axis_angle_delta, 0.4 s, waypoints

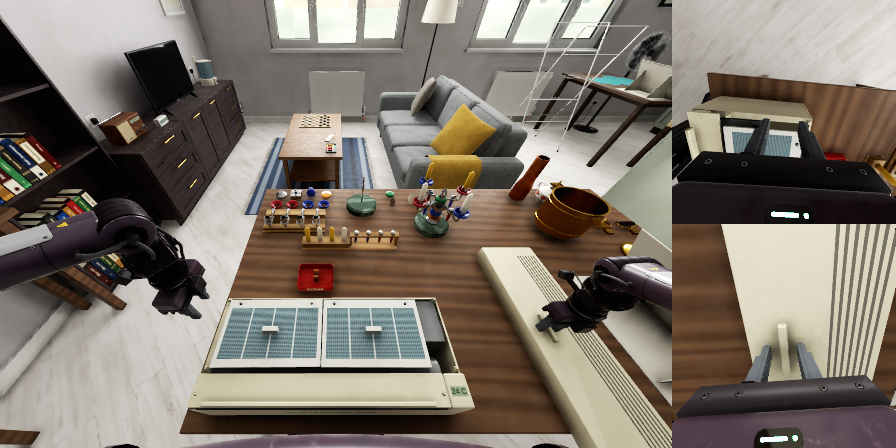R 388 -627 69, 0 1 -100, 0 -100 -1, 36. L 390 340 211, 0 0 -100, 100 1 0, 40. Base. Head 0 45. Camera 136 -1 754, 70 0 -71, 0 -100 0

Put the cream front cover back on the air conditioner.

right position: 0.0 0.0 0.0; rotation: -0.85 -0.53 0.07 0.1; gripper: 0.3
left position: 0.0 0.0 0.0; rotation: -0.53 0.53 -0.66 0.1
base: 0.0 0.0 0.0
